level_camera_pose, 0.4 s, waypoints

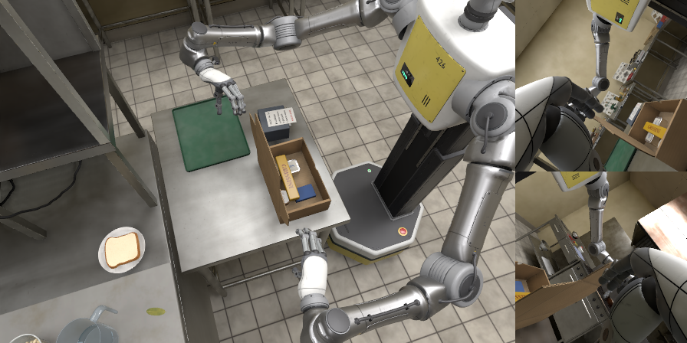R -132 900 717, 17 74 -65, 72 -54 -43, 92, tips 10 -3 134, 25 105 136, 6 105 136, -12 105 132. L 80 918 239, -29 73 61, -25 56 -79, 92, tips 10 3 134, 25 -106 135, 6 -106 135, -11 -106 131. Base. Camera 1190, -4 88 47, 100 5 0
R467725429517574435572446457092t500500500i500500500m500500500r500500500 L520729310471573561475556421092t500500500i500500500m500500500r500500500 B500500500

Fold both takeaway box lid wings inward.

R468724432516574434572446457092 L521728312470574561475555421092 B455491425
